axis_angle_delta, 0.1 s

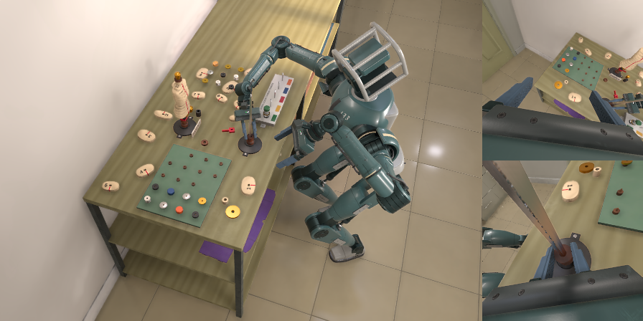R 449 -123 60, 0 74 -68, 100 0 -1, 31. L 432 256 400, 73 -13 -68, -18 -98 0, 110. Base. Camera 742 1203 1585, -12 -61 -78, -98 19 0

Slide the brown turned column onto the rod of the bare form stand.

right rotation: -0.63 0.72 -0.30 0.1; gripper: 4.6
base: 0.0 0.0 0.0
